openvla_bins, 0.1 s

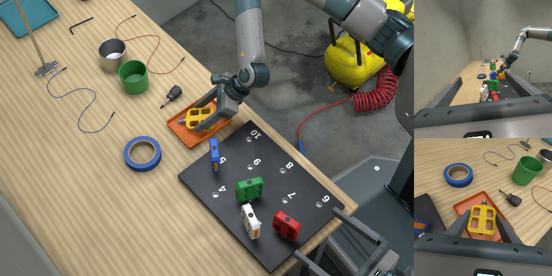R -24 -65 1761, -59 42 69, 2 -85 53, 75. L 252 217 1296, -72 -53 45, 69 -64 35, 128. Camera 1501, -4 -52 -85

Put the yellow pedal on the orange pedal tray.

128 128 129 128 128 128 137 128 128 128 128 128 128 255
